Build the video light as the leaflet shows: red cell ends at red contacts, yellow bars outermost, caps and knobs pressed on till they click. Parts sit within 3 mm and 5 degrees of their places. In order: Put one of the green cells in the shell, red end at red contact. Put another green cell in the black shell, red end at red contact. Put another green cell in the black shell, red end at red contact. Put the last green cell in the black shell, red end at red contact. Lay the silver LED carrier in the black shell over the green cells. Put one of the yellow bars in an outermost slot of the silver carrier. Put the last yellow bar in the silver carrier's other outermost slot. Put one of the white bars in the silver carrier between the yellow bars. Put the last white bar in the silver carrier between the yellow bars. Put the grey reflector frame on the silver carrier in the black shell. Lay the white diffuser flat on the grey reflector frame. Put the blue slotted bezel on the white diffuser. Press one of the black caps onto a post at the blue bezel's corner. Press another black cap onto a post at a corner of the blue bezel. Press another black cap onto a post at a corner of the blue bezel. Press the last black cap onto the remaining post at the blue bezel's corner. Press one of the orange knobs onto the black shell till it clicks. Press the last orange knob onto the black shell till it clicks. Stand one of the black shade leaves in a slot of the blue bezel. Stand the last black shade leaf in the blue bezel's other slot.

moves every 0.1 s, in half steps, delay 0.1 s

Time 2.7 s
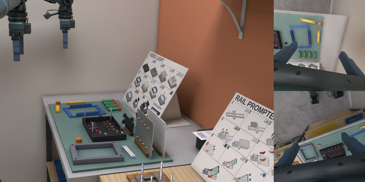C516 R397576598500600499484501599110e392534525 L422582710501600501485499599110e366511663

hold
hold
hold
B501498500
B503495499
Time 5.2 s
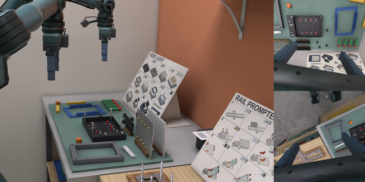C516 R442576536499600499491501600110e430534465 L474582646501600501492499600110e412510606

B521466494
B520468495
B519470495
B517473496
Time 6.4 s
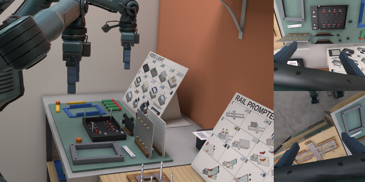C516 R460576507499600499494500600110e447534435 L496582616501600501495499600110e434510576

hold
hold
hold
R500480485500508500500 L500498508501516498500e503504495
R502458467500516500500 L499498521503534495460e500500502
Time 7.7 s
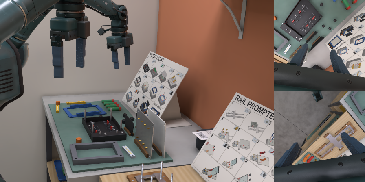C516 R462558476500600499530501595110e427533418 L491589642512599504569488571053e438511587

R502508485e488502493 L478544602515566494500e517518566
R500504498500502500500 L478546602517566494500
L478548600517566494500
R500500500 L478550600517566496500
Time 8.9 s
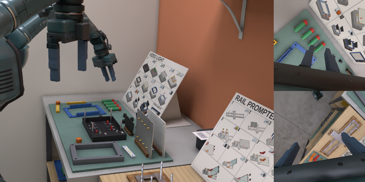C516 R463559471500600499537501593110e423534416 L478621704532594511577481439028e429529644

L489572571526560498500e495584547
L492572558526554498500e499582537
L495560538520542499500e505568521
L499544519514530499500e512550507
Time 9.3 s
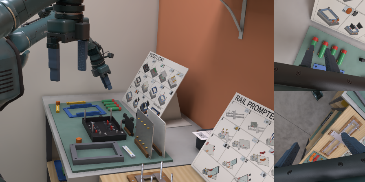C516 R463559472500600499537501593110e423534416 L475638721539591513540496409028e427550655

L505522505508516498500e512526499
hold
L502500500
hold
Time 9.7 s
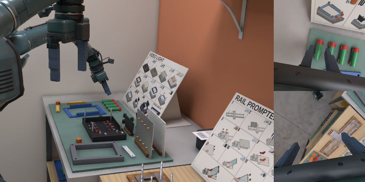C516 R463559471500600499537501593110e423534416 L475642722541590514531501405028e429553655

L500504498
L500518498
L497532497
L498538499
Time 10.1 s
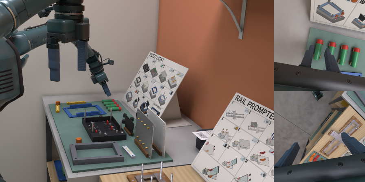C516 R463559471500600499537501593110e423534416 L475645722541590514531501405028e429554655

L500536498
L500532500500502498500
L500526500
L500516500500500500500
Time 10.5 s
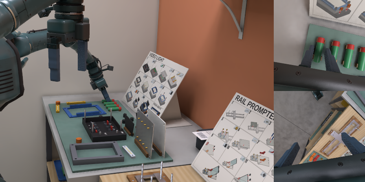C516 R463559471500600499537501593110e423534416 L475652721541590513530500405028e431561655

hold
hold
L498500500500500500472
hold
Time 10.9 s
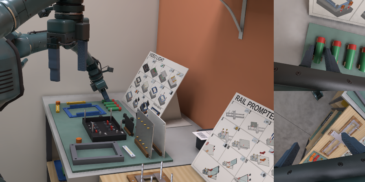C516 R463559471500600499537501593110e423534416 L475653721541590513530500405026e432563654

hold
hold
L500496500
L496482499e508486492
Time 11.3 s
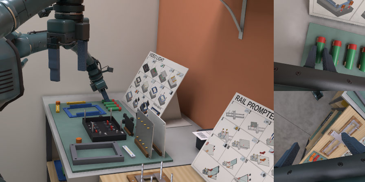C516 R463559471500600499537501593110e423534416 L475653721541590513530500405016e432563654

L487468497e515474486
L461464485e515452480
L432468470e511438479
L421474448e502424477
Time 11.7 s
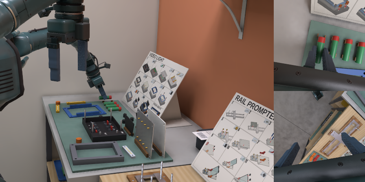C516 R463559472500600499537501593110e423534416 L469647719541590513530500405016e434557652

L428480427e494418477
L448486408
L465490395
L487494390
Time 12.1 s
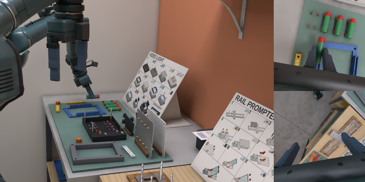C516 R463559472500600499537501593110e423534416 L456643704542590514531501405016e433540647

L501496388
L513498387
L521498387
L528500390
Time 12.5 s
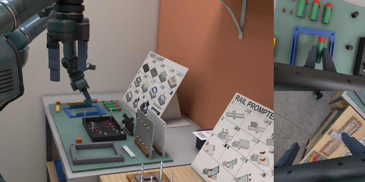C516 R463559471500600499537501593110e423534416 L456642681541590514531501405016e433528639

L531502393e530482441
L534504397e548494420
L536504398e569510388
L537506402e575526365
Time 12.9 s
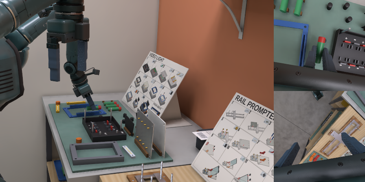C516 R463559472500600499537501593110e423534416 L463643659541590514531501405016e440524625

L536508413e561534365
L528512433e541534393
L518512456e526532425
L509508479e513520462
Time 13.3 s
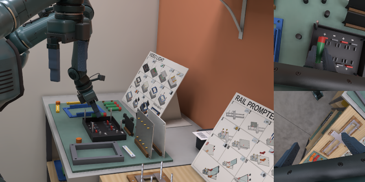C516 R463559471500600499537501593110e423534416 L470645641541590513530500405016e454532596

hold
hold
hold
hold
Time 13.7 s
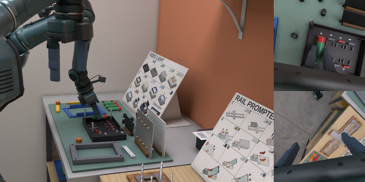C516 R463559471500600499537501593110e423534416 L470645641541590513530500405016e455533594

hold
L500512500e510520489
L500524500e520540481
L500526502e520544481
L500522502e515536484
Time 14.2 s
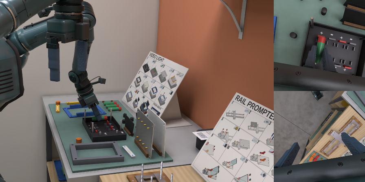C516 R463559471500600499537501593110e423534416 L470648641541590513530500405016e457537592

L500518500e511532487
L500516500e509528487
L500510500e506518492
Le503508495
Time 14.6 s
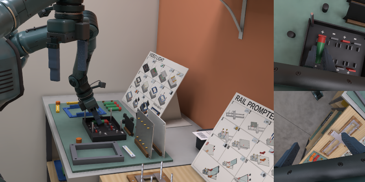C516 R463559471500600499537501593110e423534416 L471652641541590513530500405016e459543589

hold
hold
L500502500498500500510
L500502500498500500505
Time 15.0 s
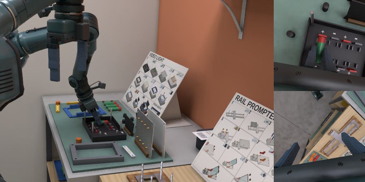C516 R463559471500600499537501593110e423534416 L471652641541590513530500405016e460545588

hold
hold
L500490500
L500476500
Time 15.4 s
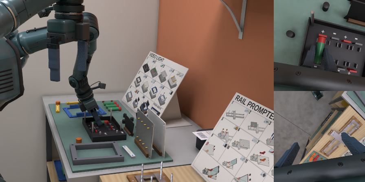C516 R463559471500600499537501593110e423534416 L471653641541590512530499405021e460544589

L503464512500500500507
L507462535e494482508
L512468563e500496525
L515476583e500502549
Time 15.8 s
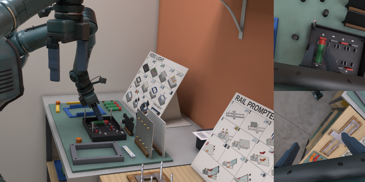C516 R463559471500600499537501593110e423534416 L471646644541590512530499405028e458540589

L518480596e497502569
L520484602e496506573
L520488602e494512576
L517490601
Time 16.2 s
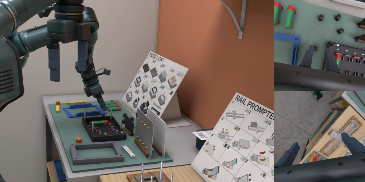C516 R463559471500600499537501593110e423534416 L475641665541590512530499405028e457542606

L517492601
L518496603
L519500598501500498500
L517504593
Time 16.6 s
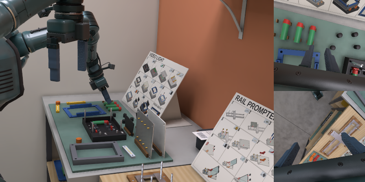C516 R463559471500600499537501593110e423534416 L478640684541590512530499405028e456546617

L515508575
L509512551
L507512527
L503506512
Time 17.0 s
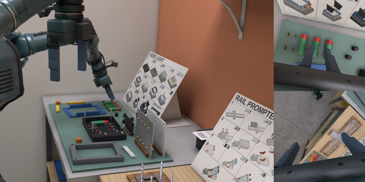C516 R463559472500600499537501593110e423534416 L481642701541590512530499405028e453556630

hold
hold
hold
L501518498
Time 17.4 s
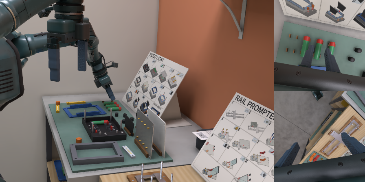C516 R463559471500600499537501593110e423534416 L481643701542590512530499405028e453556630

L500534498
L500540500
L500536500
L500530500
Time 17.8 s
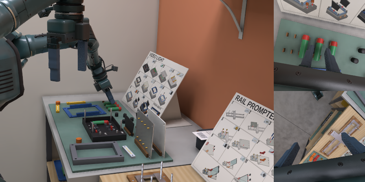C516 R463559472500600499537501593110e423534416 L481648701542590512530499405028e453559631

L498526500500500500471
L500514500
hold
hold
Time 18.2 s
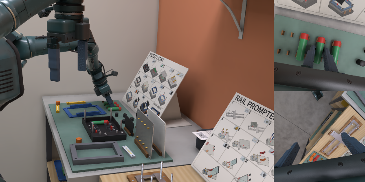C516 R463559472500600499537501593110e423534416 L482653701542590512530499405018e452563632

L500496500500500502500
L501480496501500504500
L500460494502502508500
L496446491503506522500
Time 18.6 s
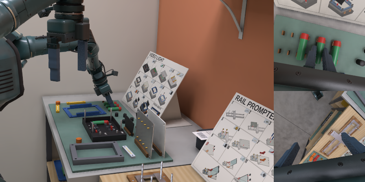C516 R463559472500600499537501593110e423534416 L481652701540591513530500405016e453562631

L490440492507508537500
L488440493512506548500
L484438496515504552500
L483436496518498553500
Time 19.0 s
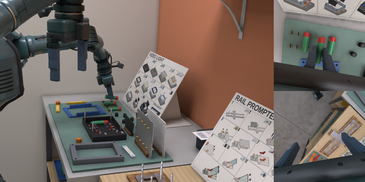C516 R463559471500600499537501593110e423534416 L480640699519597516525511404016e457559622

L482436494521494552500
L480438493527492551500
L480436493529490548500
L478434493532488546500
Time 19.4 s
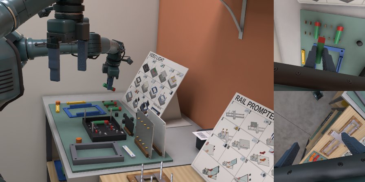C516 R463559471500600499537501593110e423534416 L476627698482593531519534408016e461564611

L477434491536486543500
L477434489537486540500
L478432487539486540500
L478432487540486537500
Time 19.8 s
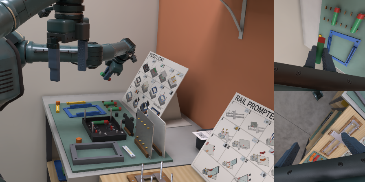C516 R463559471500600499537501593110e423534416 L470611696449569551511564424016e463574601

L478432485540486537500
L477432483542486535500
L481432480544486534500
L480432478546486534500
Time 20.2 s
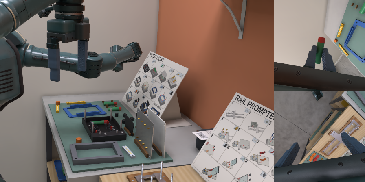C516 R463559471500600499537501593110e423534416 L466598693431541560500583444016e462581598

L480434476544488534500
L479436474544488534500
L481436472544488534500
L482440471544486534500
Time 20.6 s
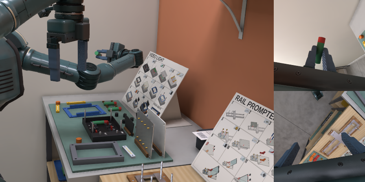C516 R463559471500600499537501593110e423534416 L462584688420503560482594472016e460591596

L482442469542486537500
L484446469541486539500
L485448467541486539500
L487450464541486539500e477544516
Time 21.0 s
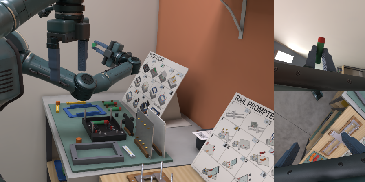C516 R463559471500600499537501593110e423534416 L459572681419465548459591498016e456602597

L491456465536486536500e475540515
L497474478522490523500
L500490492
R500500500
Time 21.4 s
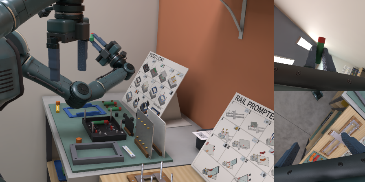C516 R463559471500600499537501593110e423534416 L457564675428437528438577515016e451610600

hold
L500498498502500501500
L498486484515494517500
L498472469529486532500
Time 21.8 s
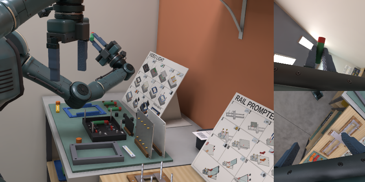C516 R463559471500600499537501593110e423534416 L457563674431432524434573517016e450611601

L502468460535482539500
L506470459537482540500
L512476458535482541500
L516480457535480541500
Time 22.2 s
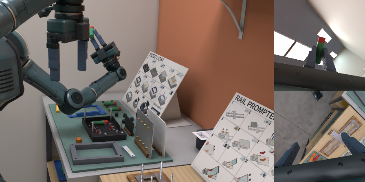C516 R463559471500600499537501593110e423534416 L458557665452413497414546523016e442620607

L518486456535480541500
L522492457536480543500
L525500459533480541500
L527504460533478541500
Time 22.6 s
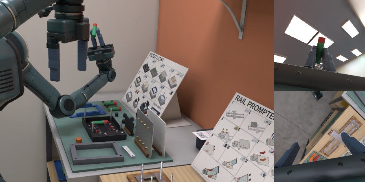C516 R463559472500600499537501593110e423534416 L462555656482407469402514517016e432627613

L529510462535478539500
L532516463535478539500
L532522465535480541500e453516533
L533526467535480541500
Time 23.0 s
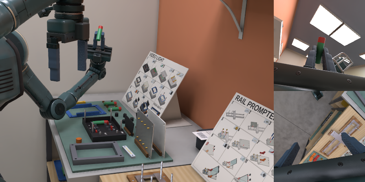C516 R463559472500600499537501593110e423534416 L468557649510415449401487503016e424631619

L532532471536480538500
L532538473536480538500
L531544476536480538500
L531548478536480538500
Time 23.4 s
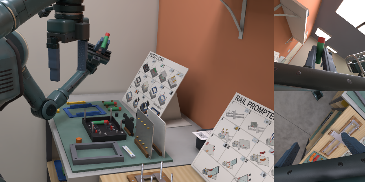C516 R463559472500600499537501593110e423534416 L476566643544441432411459479016e411633628

L530552480536480538500
L529556482538480538500
L525560485538482538500
L521564486537484540500e457488534
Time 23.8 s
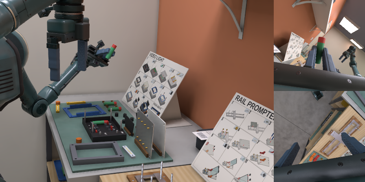C516 R463559471500600499537501593110e423534416 L481576639563471428427447457016e402632633

L519568487537484540500
L517570487537484540500
L515572488537484540500
L512574491535484541500
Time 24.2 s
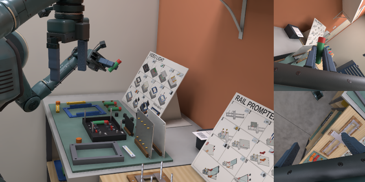C516 R463559471500600499537501593110e423534416 L485590637574511434450443435016e393629641

L508576490534484543500
L503578489534484543500e479470530
L499582488535484541500
L495584487533482541500
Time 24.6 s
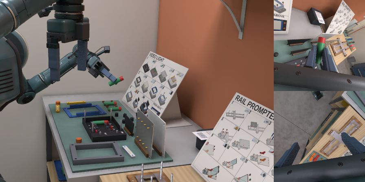C516 R463559472500600499537501593110e423534416 L487606634572548450475450417016e387623648

L490584486533480541500
L483582484533478541500
L477584481534476537500
L471586476534472535500e515490509
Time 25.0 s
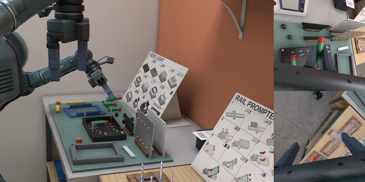C516 R463559471500600499537501593110e423534416 L484624631559577475501469405016e385617653

L465582476532470529500e518504498
L463576476531470523500e518514489
L471562483524478514500
L481546488517484508500
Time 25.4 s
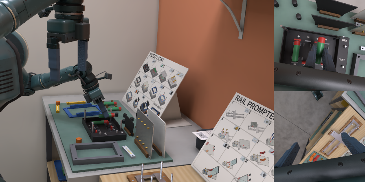C516 R463559471500600499537501593110e423534416 L477641626544590505525493403016e388616654

L491524496
L498508499502498501500
hold
hold
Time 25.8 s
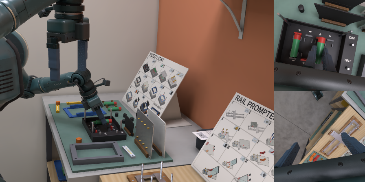C516 R463559472500600499537501593110e423534416 L475646625542590512530499405016e389619652

L498514500500498502500
L494526501
L494528501
L498522500
